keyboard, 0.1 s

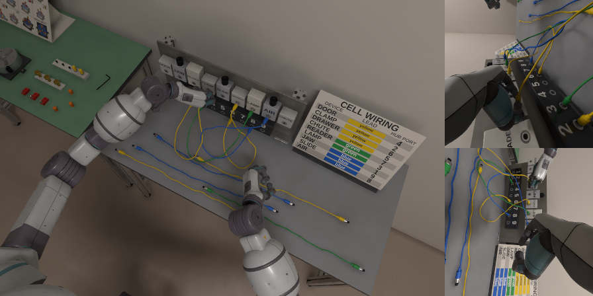R 170 1059 363, 71 62 33, -37 -7 93, 6, tips 24 39 133, 26 77 135, 9 54 93. L -70 1068 757, 40 58 71, -87 0 49, 1, tips 24 -43 133, 27 -73 135, 9 -56 78. Base. Camera 1279, 0 91 42, 100 0 0

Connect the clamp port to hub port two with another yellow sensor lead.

R> x1 L> d1 w1 x1
